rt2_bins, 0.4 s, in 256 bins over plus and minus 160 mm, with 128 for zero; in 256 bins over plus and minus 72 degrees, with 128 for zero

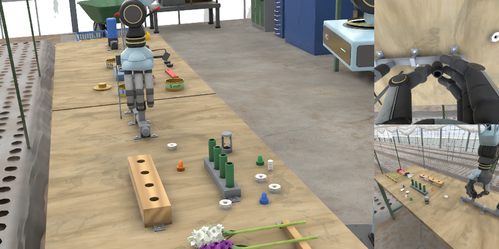R 760 -28 100, 0 0 -100, -11 99 0, 23, tips 0 -22 174, 30 15 175, 0 25 178, -30 15 175. Camera 566 1678 604, 3 -94 -33, -100 -1 -5

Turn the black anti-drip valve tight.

0 127 128 128 128 128 46 242 128 129 128 128 127 128 128 125 127 128 126 128
